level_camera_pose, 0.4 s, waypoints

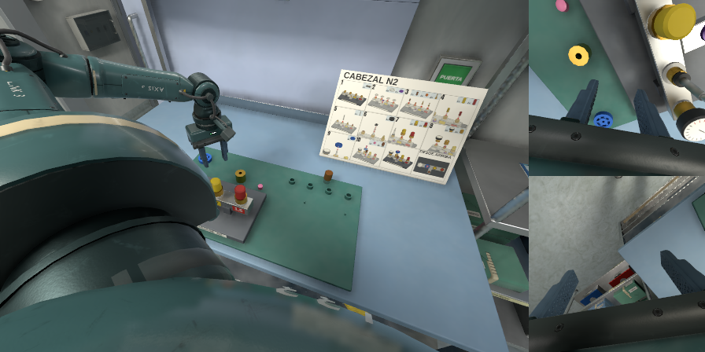R 386 227 -14, 0 100 0, -68 0 73, 110. L -144 436 493, -2 100 0, -86 -2 -51, 49. Base. Head 47 46. Camera 558, 0 72 70, 100 0 0
R597557246500600500432500573110 L464609373498600500414498449049 B500500500 E500500

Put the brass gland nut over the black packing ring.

L480623379499600500419499442049
